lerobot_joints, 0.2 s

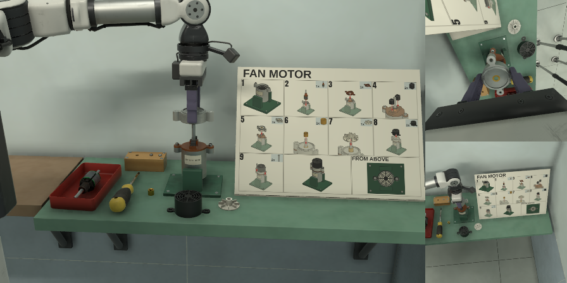R joints -9 102 89 87 78 92 12, 696 -327 181, 0 1 -100, -100 1 0, 58. Torso joints 627. Camera -285 -422 472, 94 5 -34, 6 -100 0
{"j1.pos": -8.7, "j2.pos": 102.5, "j3.pos": 88.8, "j4.pos": 87.1, "j5.pos": 77.6, "j6.pos": 92.2, "j7.pos": 11.8, "grip.pos": 52, "t1.pos": 626.9}

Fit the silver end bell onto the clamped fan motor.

{"j1.pos": -8.7, "j2.pos": 101.9, "j3.pos": 89.3, "j4.pos": 87.4, "j5.pos": 78.1, "j6.pos": 91.6, "j7.pos": 11.7, "grip.pos": 49, "t1.pos": 626.8}
